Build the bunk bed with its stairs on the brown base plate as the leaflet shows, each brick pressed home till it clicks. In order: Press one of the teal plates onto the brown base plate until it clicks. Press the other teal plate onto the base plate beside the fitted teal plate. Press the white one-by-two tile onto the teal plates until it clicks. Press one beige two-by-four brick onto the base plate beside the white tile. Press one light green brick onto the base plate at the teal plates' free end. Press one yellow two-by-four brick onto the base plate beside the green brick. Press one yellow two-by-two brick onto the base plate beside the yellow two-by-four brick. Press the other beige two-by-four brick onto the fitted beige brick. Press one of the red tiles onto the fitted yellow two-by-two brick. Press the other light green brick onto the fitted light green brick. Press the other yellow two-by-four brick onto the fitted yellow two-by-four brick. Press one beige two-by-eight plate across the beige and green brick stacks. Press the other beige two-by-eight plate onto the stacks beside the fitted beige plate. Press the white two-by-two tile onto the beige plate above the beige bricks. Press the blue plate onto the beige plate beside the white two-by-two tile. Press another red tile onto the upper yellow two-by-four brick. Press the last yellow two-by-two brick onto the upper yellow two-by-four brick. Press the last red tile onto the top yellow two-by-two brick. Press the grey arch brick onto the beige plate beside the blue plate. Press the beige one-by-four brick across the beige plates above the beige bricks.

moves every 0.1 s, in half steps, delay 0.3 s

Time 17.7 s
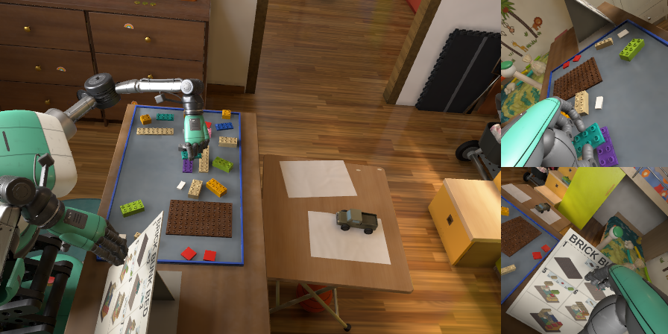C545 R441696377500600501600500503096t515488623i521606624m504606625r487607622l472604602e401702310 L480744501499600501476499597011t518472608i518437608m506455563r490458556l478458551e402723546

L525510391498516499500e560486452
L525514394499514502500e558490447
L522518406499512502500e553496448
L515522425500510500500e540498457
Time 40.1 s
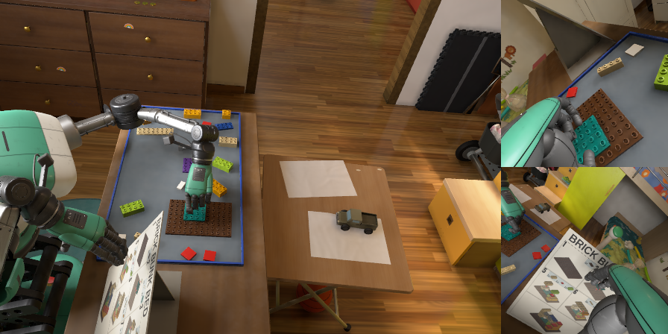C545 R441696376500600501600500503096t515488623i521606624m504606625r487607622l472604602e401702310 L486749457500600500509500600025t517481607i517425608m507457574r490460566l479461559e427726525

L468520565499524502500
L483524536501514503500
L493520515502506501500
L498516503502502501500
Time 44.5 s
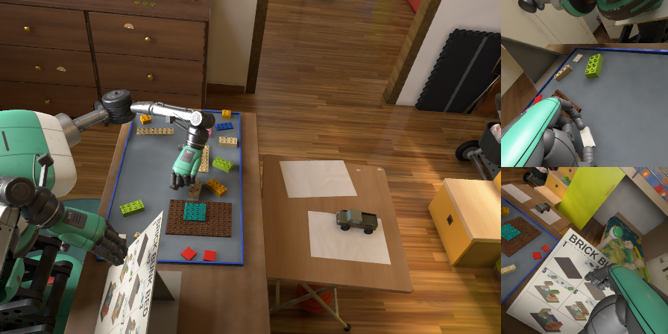C545 R441696377500600501600499503096t515488623i521606624m504606625r487607622l472604602e401702310 L476755478500600500537500593015t518475607i518434609m507457564r490459557l479460552e417730536

L505476484499494502500
L512470465501484503500
L519474446501476505500
L524480430501470505500
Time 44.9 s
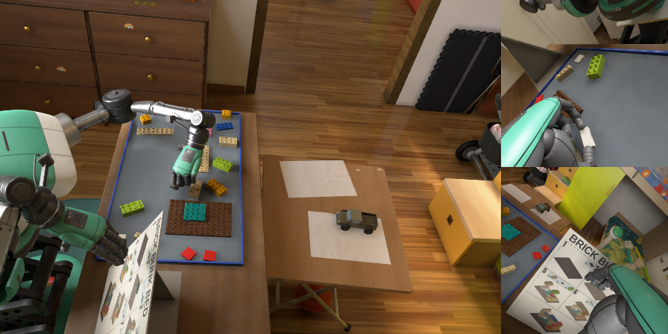C545 R441696377500600501600500503096t515488623i521606624m504606625r487607622l472604602e401702310 L476754478500600500536500593016t518475607i518434609m507456563r490458557l478459551e418730535

L525488424499468506500
L524498426500468504500e523484474
L523504432500470504500
L518512448500476504500
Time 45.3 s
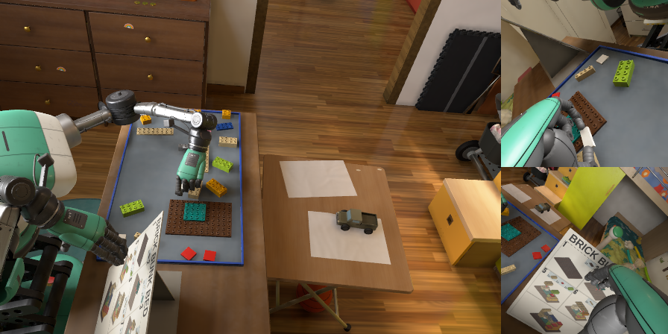C545 R441696377500600501600500503096t515488623i521606624m504606625r487607622l472604602e401702310 L480748465496600500519500598016t518475607i518434609m507455563r490458556l478459551e422727531

L512520465499482502500
L506522483
L500518496
L499512502
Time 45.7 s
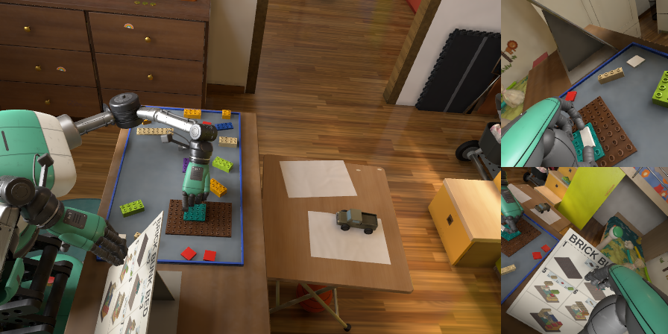C545 R441696376500600501600500503096t515488623i521606624m504606625r487607622l472604602e401702310 L484748452492600499500501600016t518475607i518433609m507455563r490458556l478459551e426725526

L499508502
hold
hold
hold
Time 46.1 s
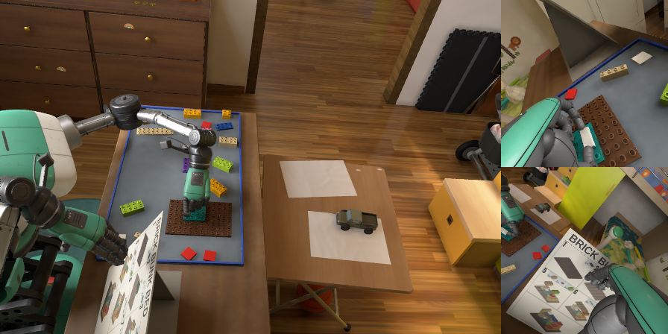C545 R441696377500600501600500503096t515488623i521606624m504606625r487607622l472604602e401702310 L484751451493600499497501600016t518475607i518434609m507455563r490458556l478459551e426727526

L503508499500500507500
L504516500499500513500
L503520499
L500516500
hold
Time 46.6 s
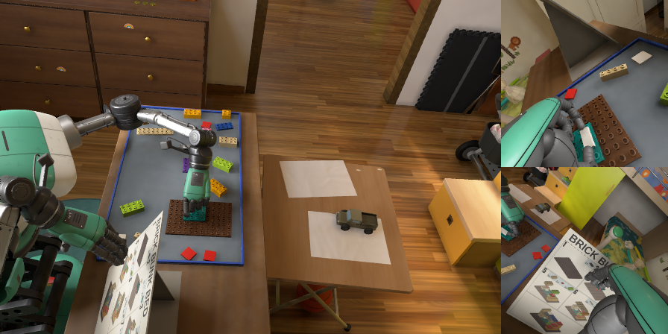C545 R441696377500600501600499503096t515488623i521606624m504606625r487607622l472604602e401702310 L484752451491600499497501600016t518475607i518433609m507455563r490458556l478459551e427727525

hold
hold
L500500500
L500496500
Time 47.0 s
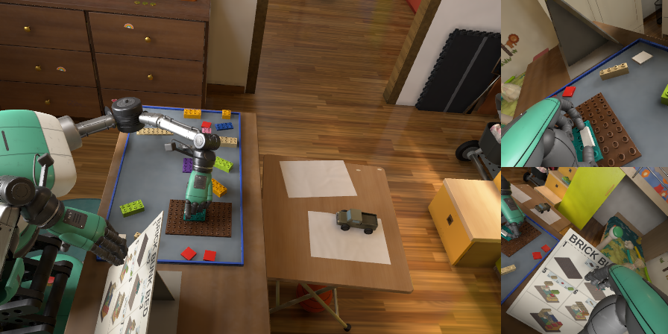C545 R440696377501600501600499503096t515488623i521606624m504606625r487607622l472604602e401702310 L484754451487599498497501600016t518475607i518433609m507455563r490458556l478459551e428728524

L500492500
L499490502
L497492501
hold
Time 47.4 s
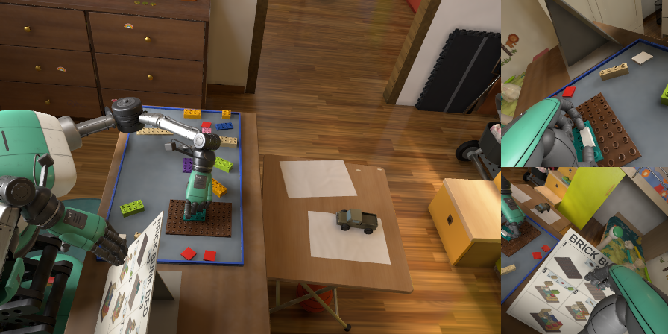C545 R441696377500600501600500503096t515488623i521606624m504606625r487607622l472604602e401702310 L484754451487599499497501600016t518475607i518434609m507455563r490458556l478459551e428728524

hold
L500502500
L500504500
L498508499499500502500
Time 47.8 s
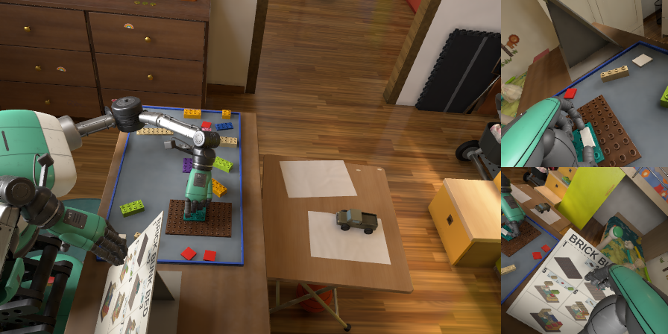C545 R441696377500600501600500503096t515488623i521606624m504606625r487607622l472604602e401702310 L484752451487599499497501600016t518475607i518433609m507455563r490458556l478459551e428728524

L497512501
L497514501499500502500
L498514499
L498510499
hold
